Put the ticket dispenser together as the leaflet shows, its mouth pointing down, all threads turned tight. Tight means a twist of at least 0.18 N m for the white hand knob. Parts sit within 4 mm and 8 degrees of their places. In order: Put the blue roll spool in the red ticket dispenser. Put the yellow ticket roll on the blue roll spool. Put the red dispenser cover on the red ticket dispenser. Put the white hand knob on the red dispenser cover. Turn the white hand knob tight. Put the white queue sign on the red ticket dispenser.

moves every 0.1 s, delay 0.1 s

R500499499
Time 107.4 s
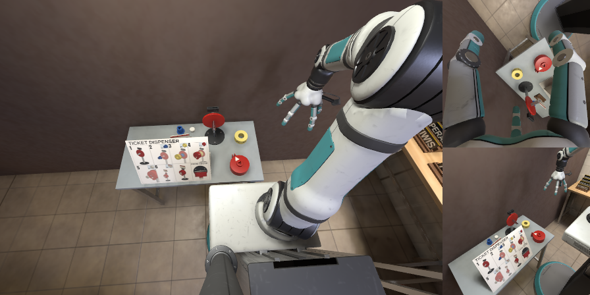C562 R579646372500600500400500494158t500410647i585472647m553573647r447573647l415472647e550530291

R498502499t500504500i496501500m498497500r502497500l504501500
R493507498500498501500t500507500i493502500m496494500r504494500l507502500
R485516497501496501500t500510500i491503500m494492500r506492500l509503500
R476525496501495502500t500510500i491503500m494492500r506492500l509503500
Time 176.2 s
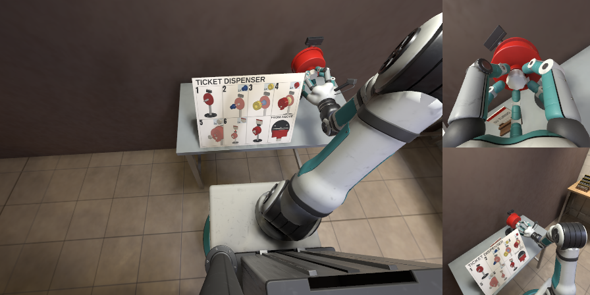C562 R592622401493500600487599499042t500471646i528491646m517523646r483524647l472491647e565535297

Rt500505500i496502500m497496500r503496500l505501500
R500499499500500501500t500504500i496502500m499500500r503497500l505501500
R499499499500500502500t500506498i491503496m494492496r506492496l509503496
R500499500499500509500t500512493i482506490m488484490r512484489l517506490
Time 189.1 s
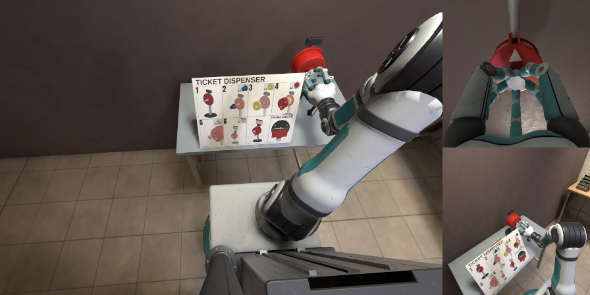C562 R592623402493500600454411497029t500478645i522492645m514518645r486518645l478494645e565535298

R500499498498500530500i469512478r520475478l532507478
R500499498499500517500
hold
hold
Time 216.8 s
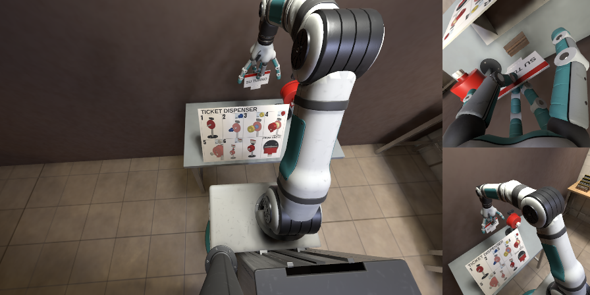C562 R537632414500600500484500599001t500491647i590471645m505505650r494507647l411471645e540541316

R501479499e500480501
R501478499e500480501
R501479499e500480501
R501478499e500480501
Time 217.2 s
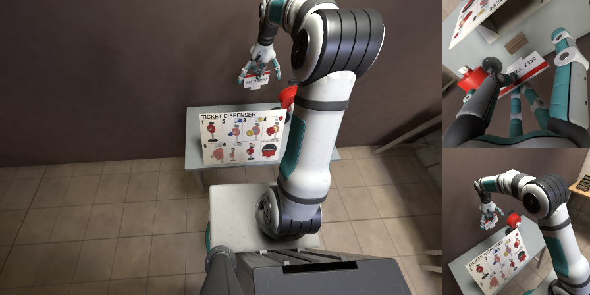C562 R537632414500600500484500599001t500491647i590471645m505505650r494506647l411471645e540541316

R501479499e500480501
R501481499e500480502
R501485499e500481503
R501489499e500487502
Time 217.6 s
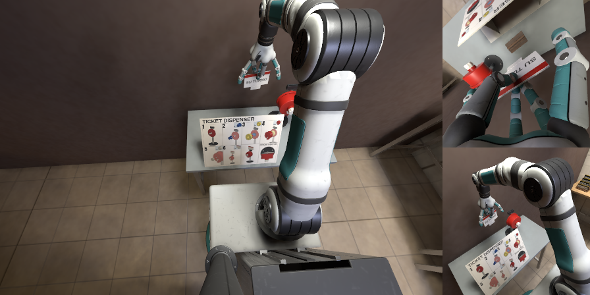C562 R537632414500600500484500599001t500491647i590471645m505505650r494506647l411471645e540541316

hold
hold
hold
hold
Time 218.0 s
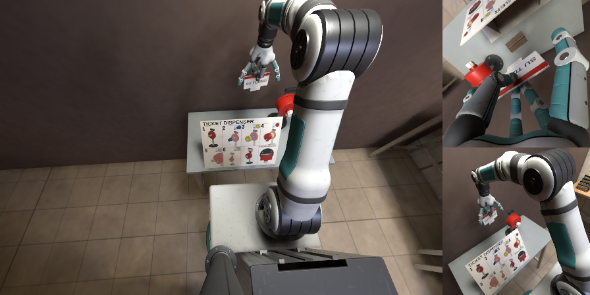C562 R537634414500600500484500599001t500491647i590471645m505505650r494506647l411471645e540541316

hold
R502498499
R507498500
R514499502500501499500
R526499506500502498500
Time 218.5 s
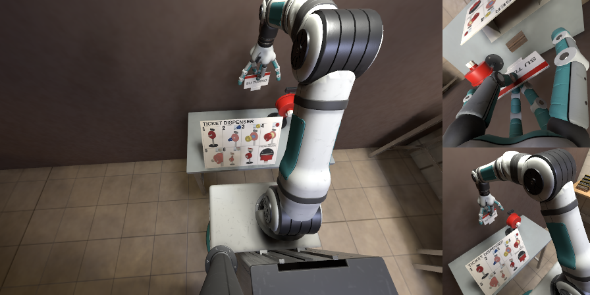C562 R538634415500600500484500599001t500491647i590471645m505505650r494506647l411471645e540541317

R537499509500502498500
R547500511500503498500
R553500513500504497500
R555500513501504496500
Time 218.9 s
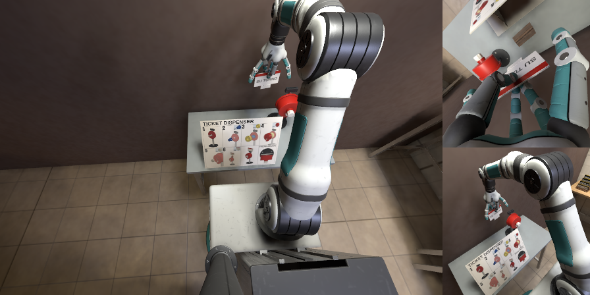C562 R552634419503600500488500599001t500491647i590471645m505505650r494506647l411471645e544544320

R555500512501503496500t500511494m489485489
R553501511502503497500
R549503510502503497500
R539505508501502497500
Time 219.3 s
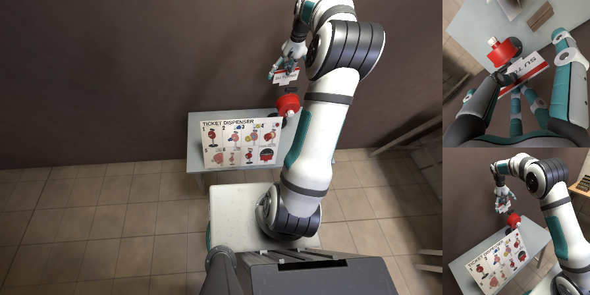C562 R579635425508600501494499600001t500491647i590471645m505505650r494506647l411471645e554552327

R528508505501501497500
R516509502
R507508500
R501504499
